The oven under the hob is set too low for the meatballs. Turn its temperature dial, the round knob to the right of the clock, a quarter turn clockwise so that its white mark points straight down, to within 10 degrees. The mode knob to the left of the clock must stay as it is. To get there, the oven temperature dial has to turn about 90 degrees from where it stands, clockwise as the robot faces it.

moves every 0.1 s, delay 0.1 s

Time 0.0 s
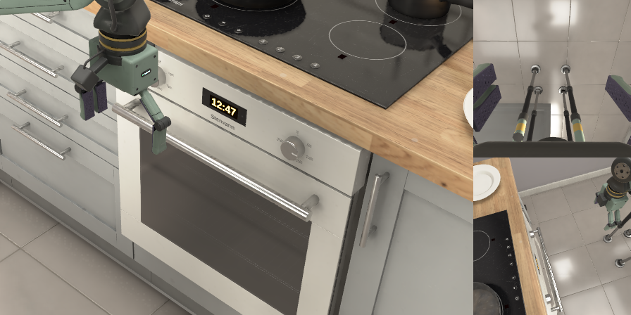C539 R469674478500600500578500437120e385641493

hold
R504503503502500498500
R511508507504501495500
R520514512508502491500
R528519516511502488500
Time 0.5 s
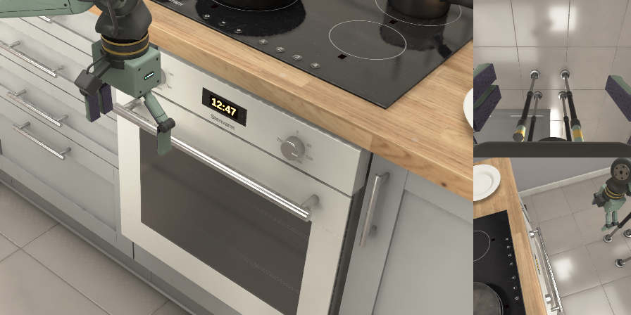C539 R472676480505600504577499436120e385642493

R531521518512502486500
R532521519513502485500e499511505
R531521519513501485500e498510504
R532521519514501485500e500510504
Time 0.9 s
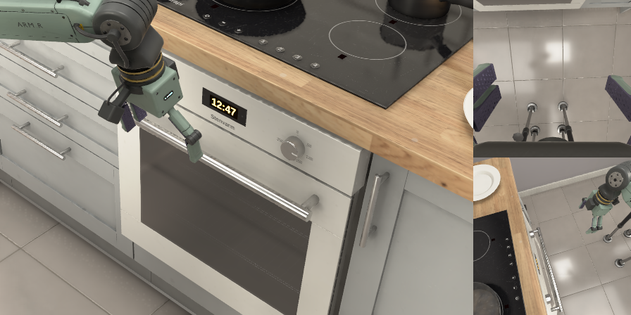C539 R485685488523595521575497434120e385647496

R532521519514501486500e502510505
R531520519514500486500
R531519519514500485500
R530518518514500485500
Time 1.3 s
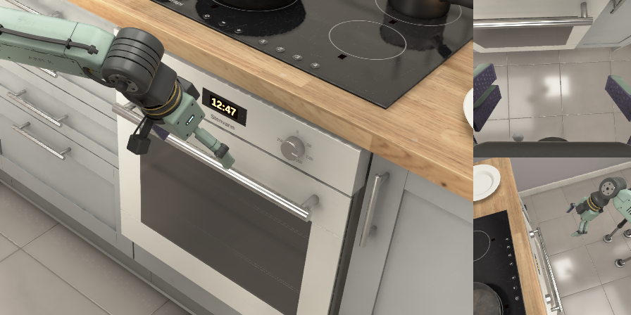C539 R498694496539583539574497433120e387650498

R529518517515500486500
R529518517515500486500
R527516516514501486500e513519509
R527516517514501486500e514522510
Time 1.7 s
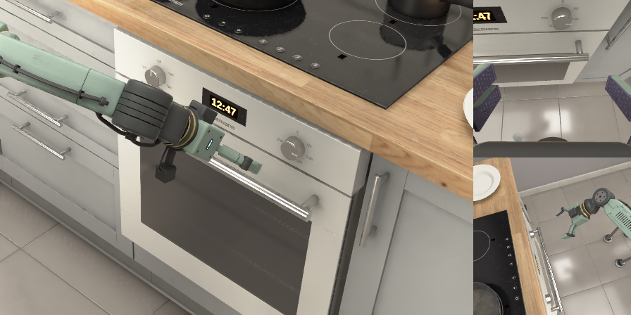C539 R509701504553565555573497432120e391656502

R525515516514501486500e514528510
R525515515514502486500e515533509
R521513513512502488500
R516509510509501491500
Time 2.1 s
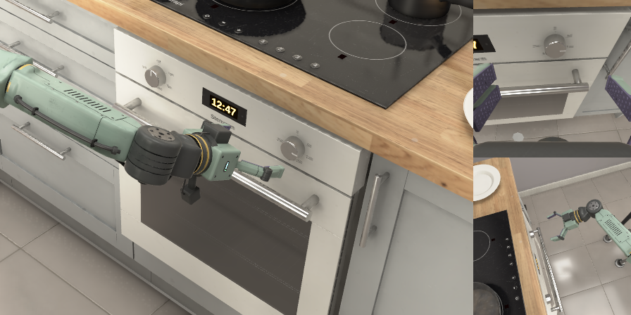C539 R520708511565542564571498430120e397667506

R509505505506501495500
hold
hold
R500500501500500499460
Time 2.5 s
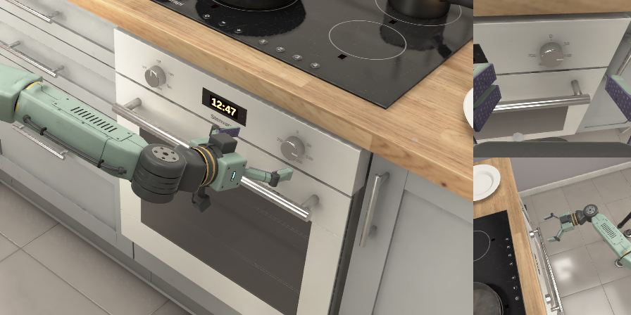C539 R523710513568533566570499429120e400674508

R505504505503498497460
R510508509506497495460
R515511511509496492460e520523504
R517511513510496490460
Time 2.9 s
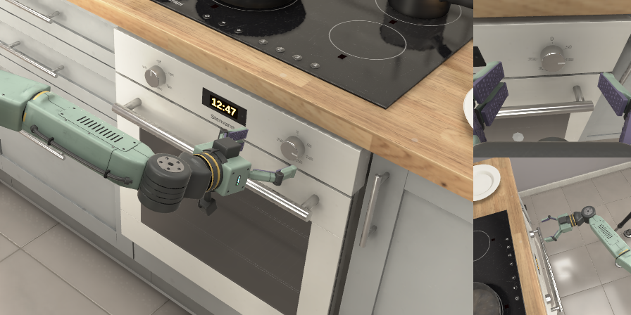C539 R526712516567526569572500430103e402678508

R518511514511495490462
R517511514511495491500
R516508514509496492500e521522499
R513504513506497494500e517511499
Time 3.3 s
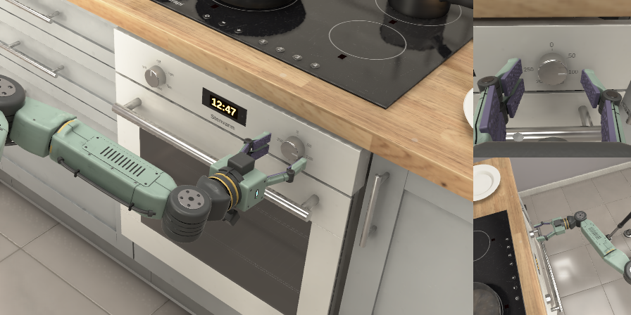C539 R533716522564506576576501435066e411690509

R510502511
R507500508502500499500
hold
R501500501500500500500
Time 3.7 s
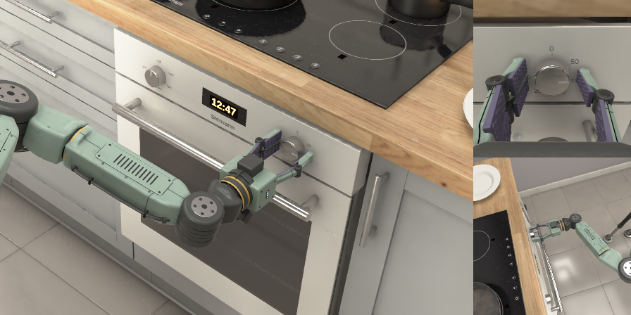C539 R536717526563500578578501437060e416693509

hold
hold
R500500500500500500460
R500500500500500500460
R500500500500500500460
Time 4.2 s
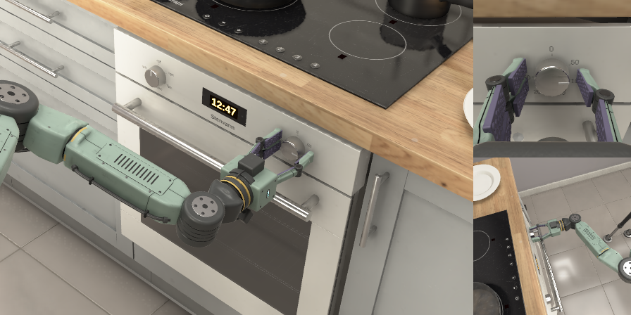C539 R537717526563500578578501437059e416693509

R500500500500500500460
R500500500500500500460
R500500500500500500460
hold
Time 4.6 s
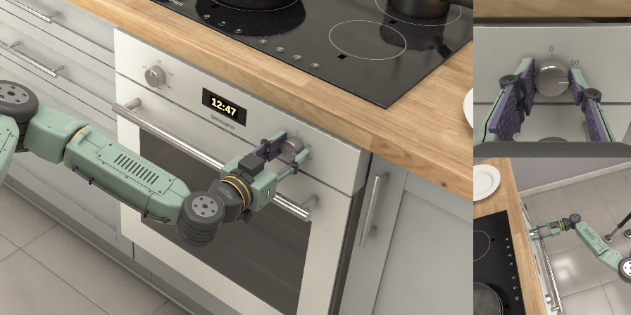C539 R537717526563500578578501437041e416693509

hold
hold
hold
R500500500503500503500
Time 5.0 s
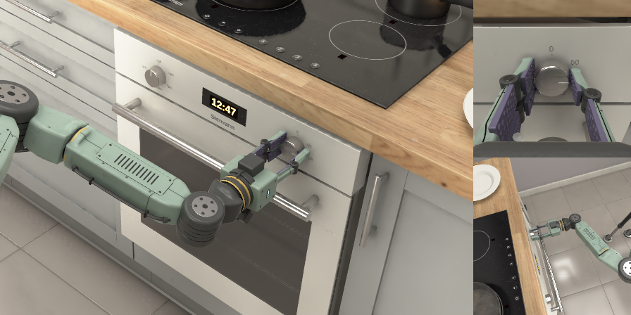C539 R537717526563500578578501437040e416693509

R500500500508500509500
R500500500515500518500e509473502
R500500500523500526500
R500500500528500532500e519453499
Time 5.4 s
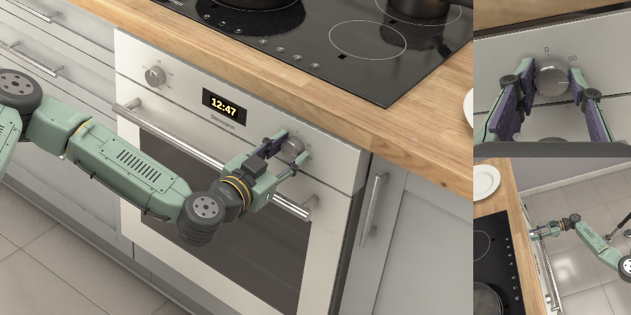C539 R537717526563500578575524439040e418688510

R500500500530500534500
R500500500529500534500e525455492
R500500500529500533500
R500500500530500534500e515473493
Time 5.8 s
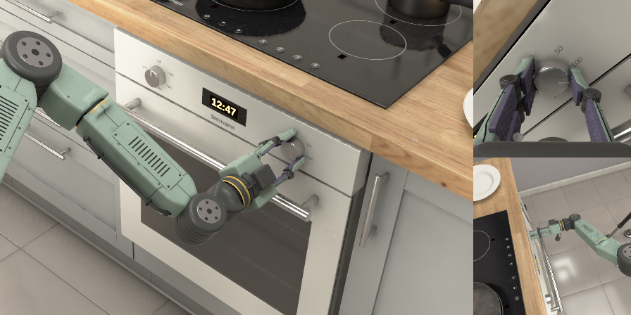C539 R536717526563500578550577460040e427670509

R500499500530500534500e505488497
R500499500525500529500e499501500
R500499500519500522500e500501500
R500499500511500513500
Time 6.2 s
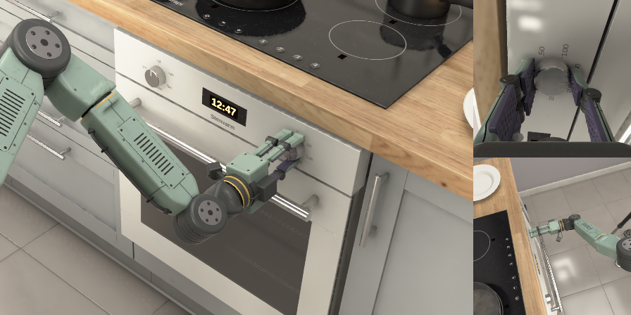C539 R536717526563500577512599491040e431663507

R500499500505500506500
hold
hold
R500499500500500500540
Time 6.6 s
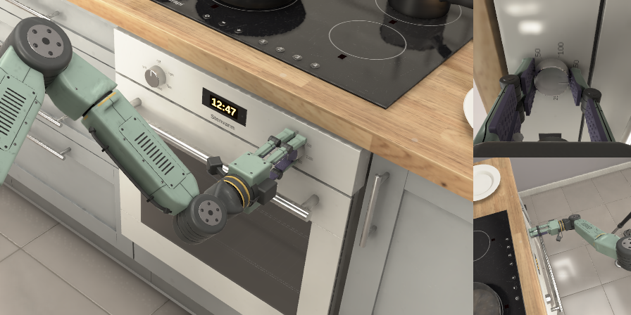C539 R536717526563500578499600501040e431662507

R499499499500500500540
R498500498500500500540
R497501496499500500540
R495501493500500500540
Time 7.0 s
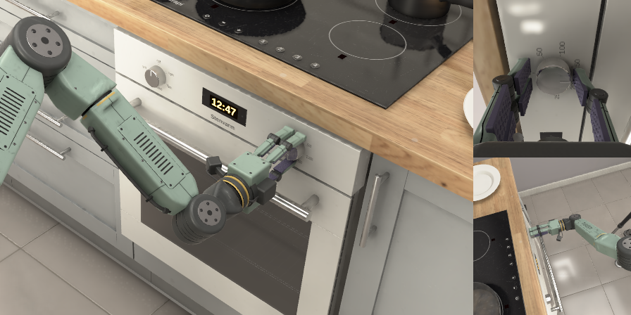C539 R536717526563500578499600501055e431662507

R491500489500500500540
R482500480500500500540e496498500
R475501472500500500540e489507503
R471500467500500500535e485516505
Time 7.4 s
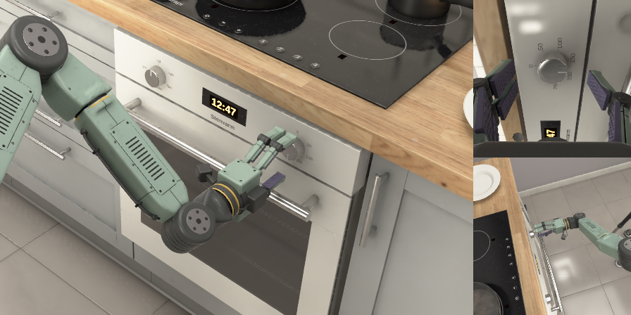C539 R531717519563500577499600500090e430662507

R472500468e488516504
R476500473e495508502
R483500481e500504500
R491500491
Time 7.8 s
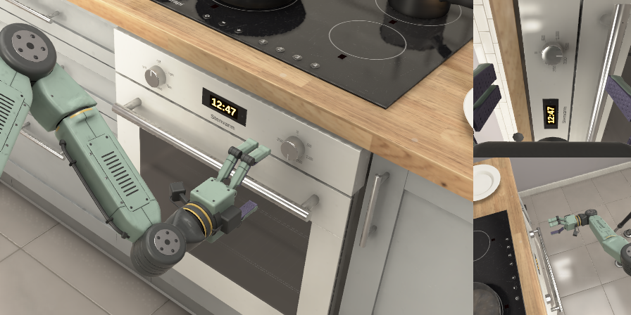C539 R521717506563501577499600500120e425666508

R497500497
hold
hold
hold
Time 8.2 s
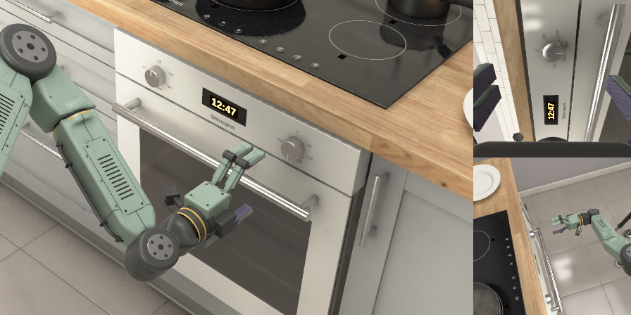C539 R519717505563500577499600500120e425666508

hold
hold
hold
hold
